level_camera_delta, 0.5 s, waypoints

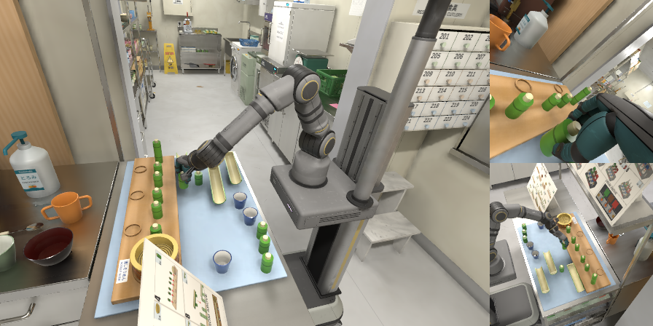R -177 521 707, -15 97 17, -65 -23 72, 26, tips 13 17 105, 17 57 105, 4 55 105. Base. Camera 651, 3 54 84, 100 -6 0

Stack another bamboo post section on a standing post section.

R397483571499484500485t501515497i500491498m500498499 B500500500
